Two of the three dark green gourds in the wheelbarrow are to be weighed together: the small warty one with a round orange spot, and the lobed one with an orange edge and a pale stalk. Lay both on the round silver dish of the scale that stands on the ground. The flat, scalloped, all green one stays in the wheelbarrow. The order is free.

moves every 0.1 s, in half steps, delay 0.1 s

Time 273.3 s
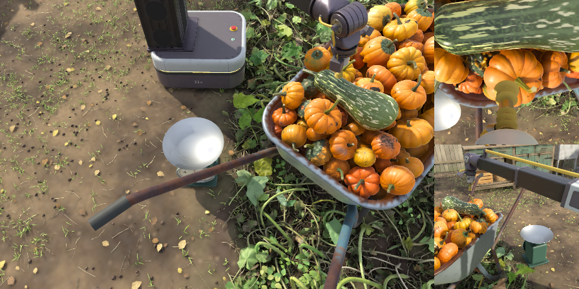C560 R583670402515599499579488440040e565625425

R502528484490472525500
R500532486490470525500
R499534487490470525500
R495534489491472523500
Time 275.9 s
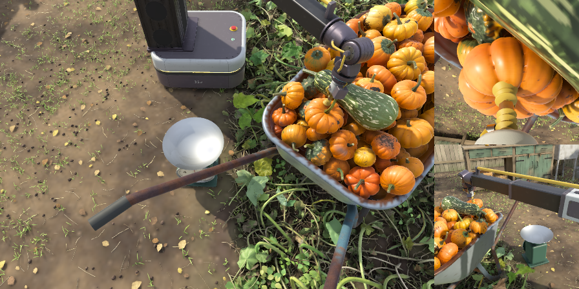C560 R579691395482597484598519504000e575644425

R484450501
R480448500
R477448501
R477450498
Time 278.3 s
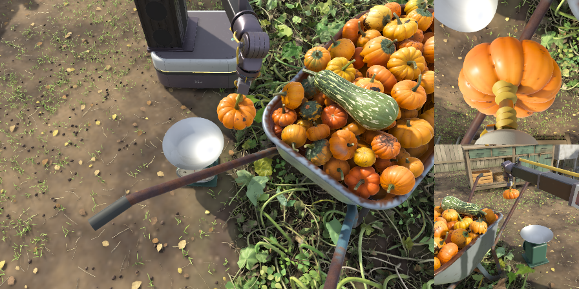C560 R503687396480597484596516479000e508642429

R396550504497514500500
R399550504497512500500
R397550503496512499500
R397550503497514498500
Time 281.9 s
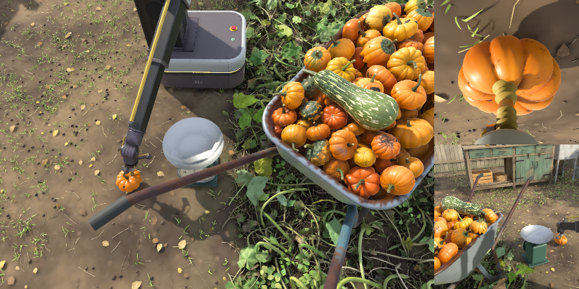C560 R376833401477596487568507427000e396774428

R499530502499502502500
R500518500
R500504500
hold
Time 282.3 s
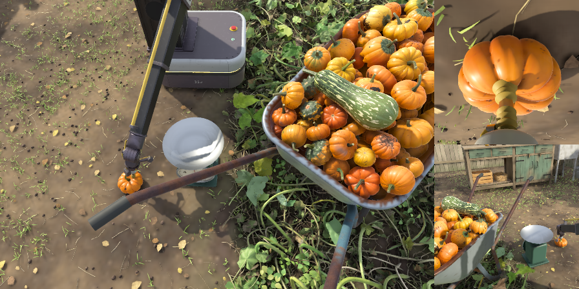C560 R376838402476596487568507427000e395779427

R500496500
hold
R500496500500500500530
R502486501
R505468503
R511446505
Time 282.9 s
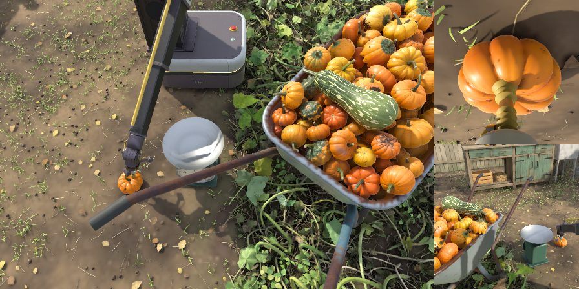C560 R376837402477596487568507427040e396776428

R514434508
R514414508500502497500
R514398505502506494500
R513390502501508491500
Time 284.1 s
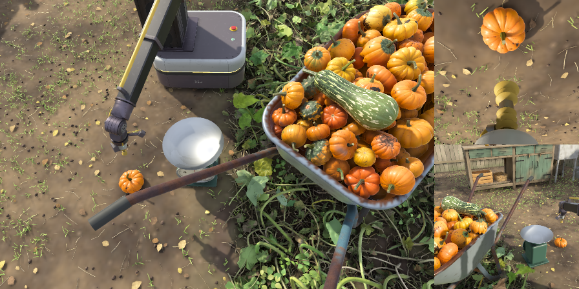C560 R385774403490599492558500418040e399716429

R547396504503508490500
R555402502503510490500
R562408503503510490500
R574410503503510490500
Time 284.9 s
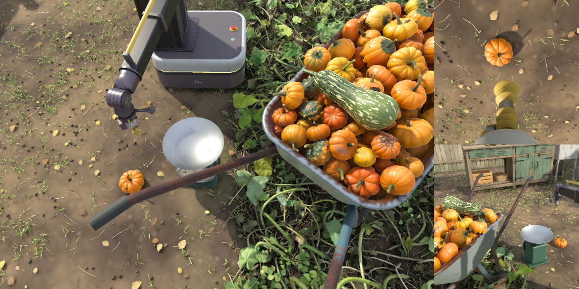C560 R412736404503600495546495411040e419683430

R595438504504512488500
R598442504504510488500
R600444505502510487500
R598444504501510488500
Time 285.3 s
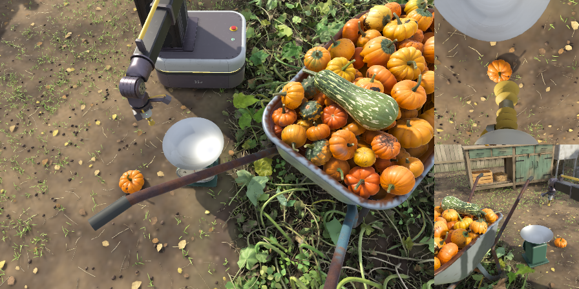C560 R431723405512599497538493408040e433672431

R600444505501510488500
R600446505504510488500
R599446506504512488500
R600446505502512487500
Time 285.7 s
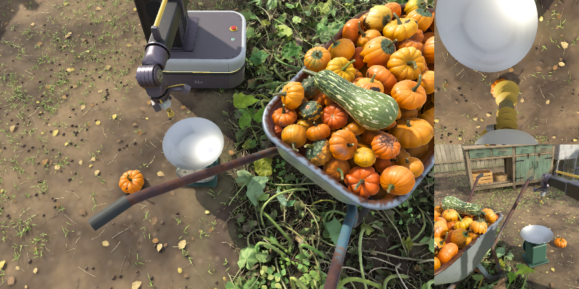C560 R455711406520598497529491405040e448662432

R600444505502510487500
R600444505502510487500
R601444503503510490500
R600444505503510490500
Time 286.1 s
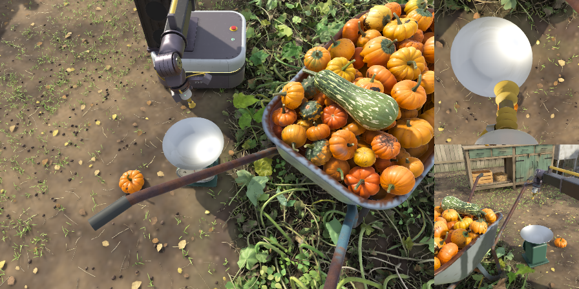C560 R473700406528596497522490403040e463653433

R600446505502510487500
R600444505502512487500
R600444505502512487500
R603446504502510487500
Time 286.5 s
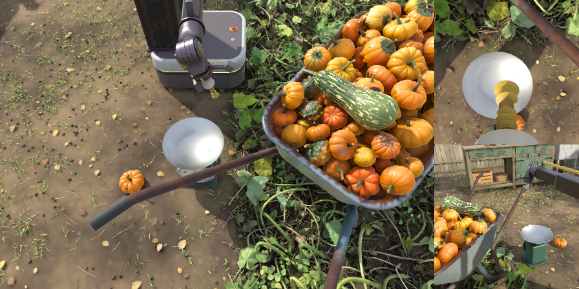C560 R494689407535593496513491401040e478644434

R603450504504510488500
R605460504504510488500
R610466505501510488500
R610480505501512488500
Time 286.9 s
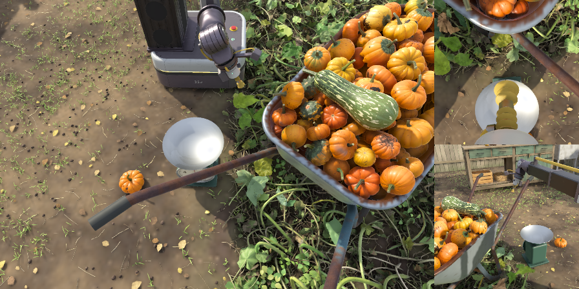C560 R516679408543590495505492400040e494637435

R611494506502512487500
R611514506503512485500
R610528505502512487500
R604544503501510488500
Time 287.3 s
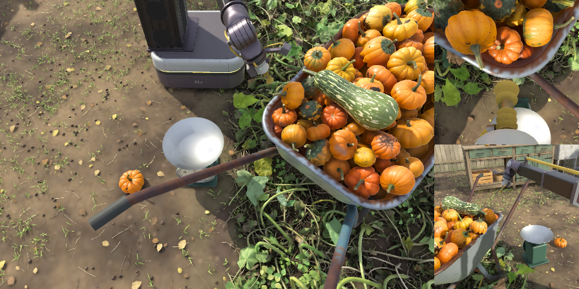C560 R539680409550586492496493400040e512641437

R596554500503508490500
R581566496
R568570494
R551566494
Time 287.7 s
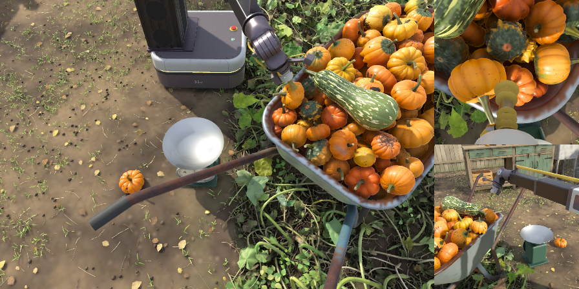C560 R557691408554583491491495401040e526653436

R535552496
R520530497
hold
hold
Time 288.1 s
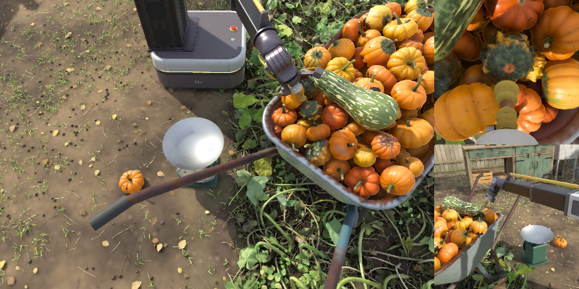C560 R564700407554583491491495401040e530659435

hold
R508512499500500500460
R517526497
R523536495
R523536495
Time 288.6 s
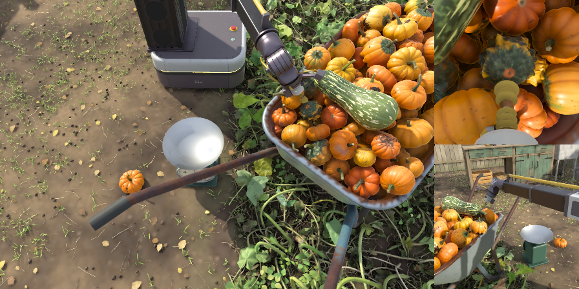C560 R566704407554583491491495401000e533663435

R520530497
R514522498
R507506497
R501490496
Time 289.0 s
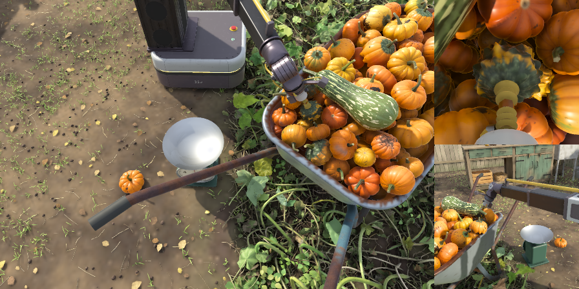C560 R570709406554583491491495401000e535667434

R496476495
R492464494
R490456493
R490448490
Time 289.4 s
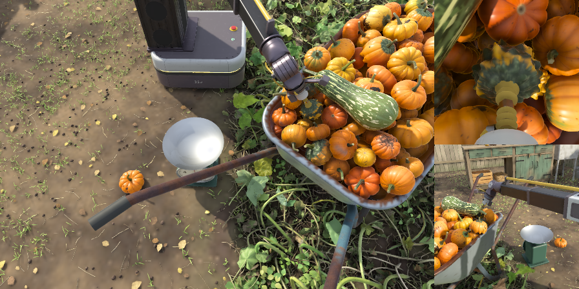C560 R569704405554583491491495401000e534662433

R488440489
R488438489
R488438489
R489444492
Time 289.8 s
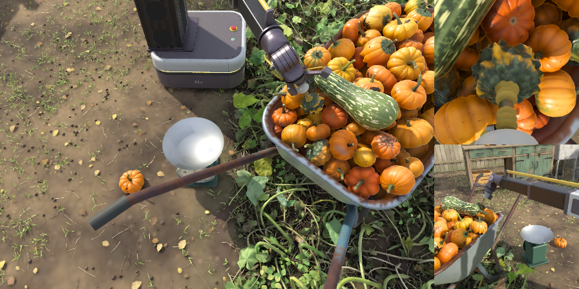C560 R566692403554583491491495401000e532651431

R493464495
R498486499
hold
hold
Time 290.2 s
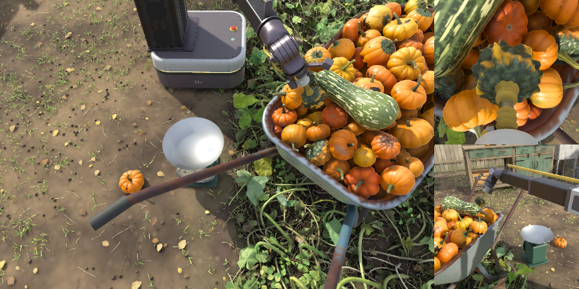C560 R565686402554583491491495401000e532647430

hold
R470498504499506502500
R439496506497512505500
R413494509495516507500
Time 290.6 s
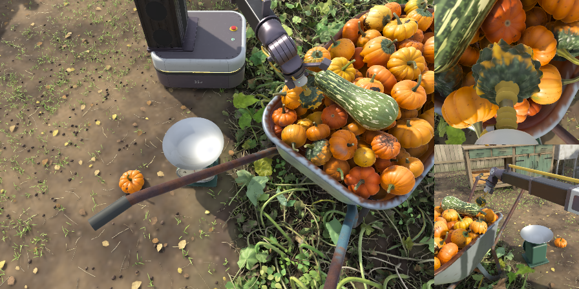C560 R559686402553584488487494401000e527646432

R400494510494516508500
R391496511494518508500
R387500513494520508500
R386510515494520508500
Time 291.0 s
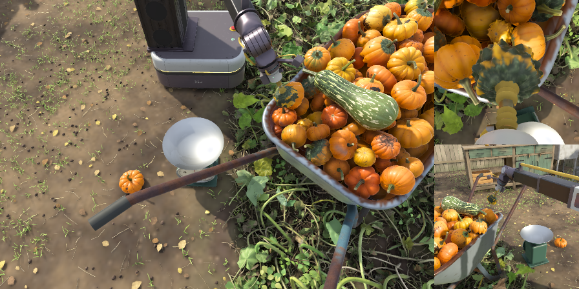C560 R538686405546586478475489404000e511645440

R388518516493520510500
R392528517493520510500
R395538516494520508500
R398548518496518509500
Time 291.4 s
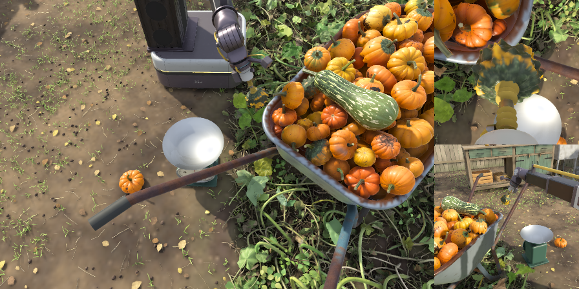C560 R515691409536588468462483409000e494650449

R403554519496518509500
R407560520493520510500
R410568519493520510500
R413570519493520510500
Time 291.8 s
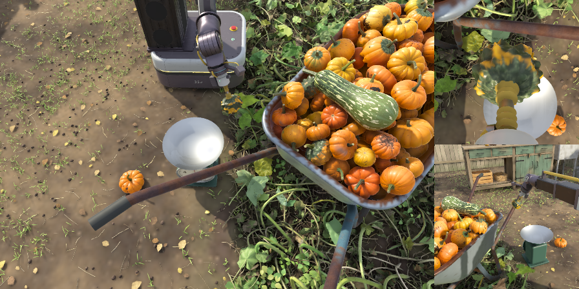C560 R496704413526588460452476416000e482660457

R414572520496520509500
R414572520496520509500
R414574520494518508500
R417574520494518508500
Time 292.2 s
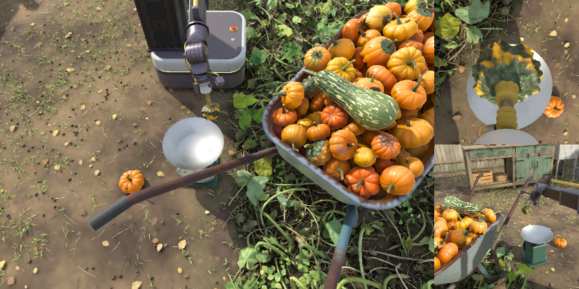C560 R478719417514588454442470424000e471674464

R419576521493520510500
R421582517495520511500
R430586516496518509500
R437590512495514507500
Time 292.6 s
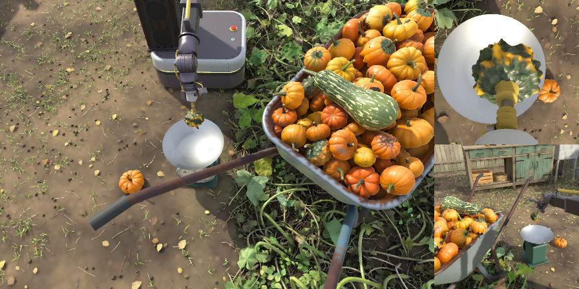C560 R462736421502587450435463434000e462689469

R445596512497510505500
R453602511
R460604508
R472600505
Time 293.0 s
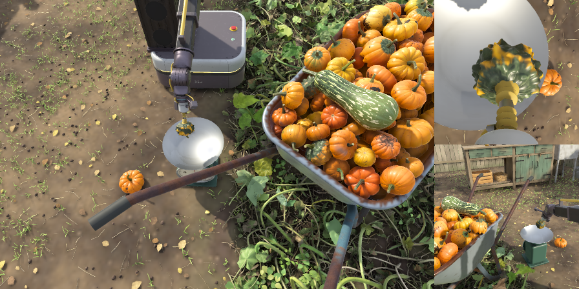C560 R451757423498586449433461437000e455707471

R479590502500502500500
R486572502
R489556502
R494540501
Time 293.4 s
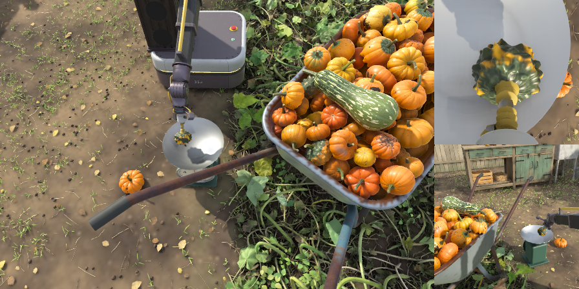C560 R448774423498586449432461438000e452722471

R496528499
R497516500
hold
hold
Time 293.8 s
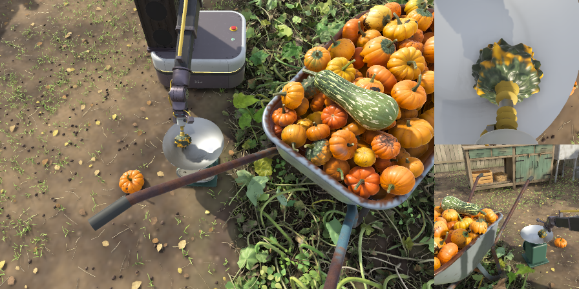C560 R447777423498586448432461438000e452725471

hold
hold
hold
hold
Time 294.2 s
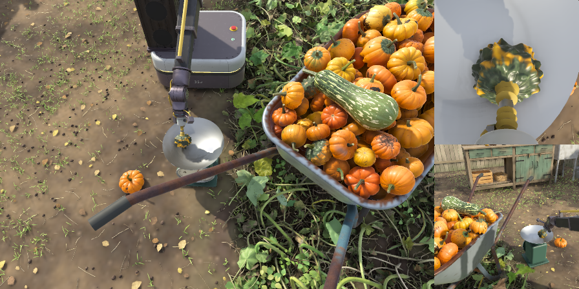C560 R447777423498586448432461438000e452725471

hold
hold
hold
hold
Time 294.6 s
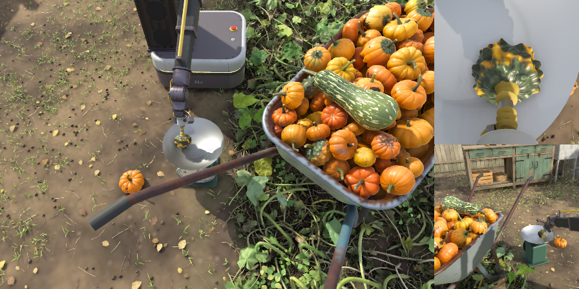C560 R447777423498586448432461438000e452725471

hold
hold
R501488506500500500530
R502472511
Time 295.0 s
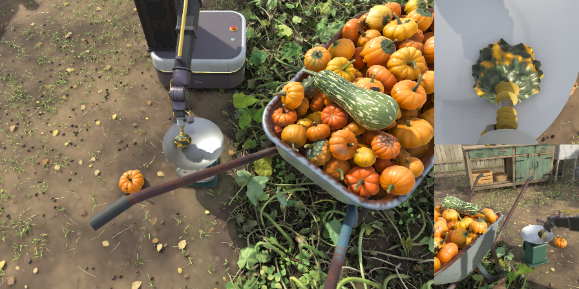C560 R447777424498586448432461438000e452724471

R502450518
R507434522
R520416514501500498500
R533402502501498498500
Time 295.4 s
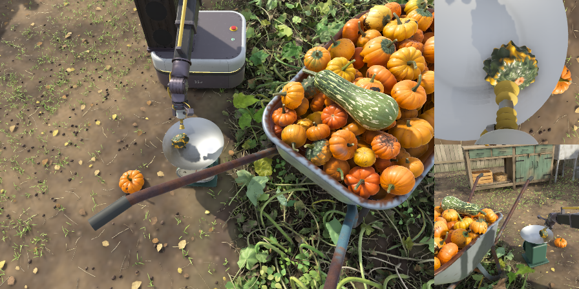C560 R449764427498586449432461438040e453713475

R543396491502498497500
R548398485
R554400482502500497500
R562404483502498497500
